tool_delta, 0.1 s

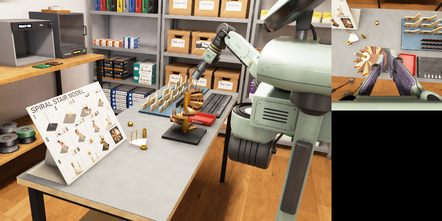R 162 313 1393, -48 86 15, 31 1 95, 12. Base. Camera 604, 1 34 94, 100 -4 0

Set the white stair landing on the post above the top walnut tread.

R500501500500500500500 B502488499
